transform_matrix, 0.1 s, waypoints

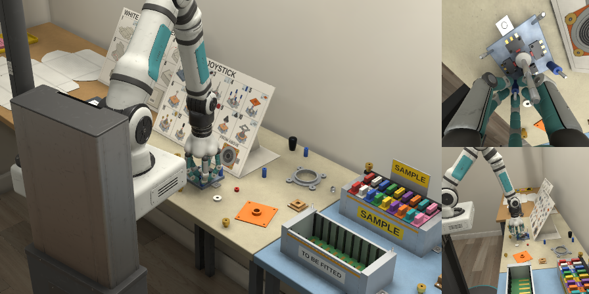R 438 60 844, -1 0 -100, -9 -100 0, 23, tips 0 -19 146, 18 -6 146, 12 16 146, -12 16 147, -18 -6 147. Base. Camera -980 -1042 2034, 69 50 -52, 59 -81 0
matrix: 0.996 -0.092 -0.009 0.438 -0.092 -0.996 0.000 0.060 -0.009 0.000 -1.000 0.844; gripper: 0.023; thumb: 0.000 -0.019 0.146; index: 0.018 -0.006 0.146; middle: 0.012 0.016 0.146; ring: -0.012 0.016 0.147; little: -0.018 -0.006 0.147
base: 0.000 0.000 0.000

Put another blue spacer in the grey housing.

matrix: 0.996 -0.092 0.004 0.439 -0.092 -0.996 0.000 0.059 0.004 0.000 -1.000 0.870; gripper: 0.032; thumb: 0.000 -0.024 0.146; index: 0.023 -0.008 0.146; middle: 0.015 0.020 0.146; ring: -0.014 0.019 0.147; little: -0.023 -0.008 0.147
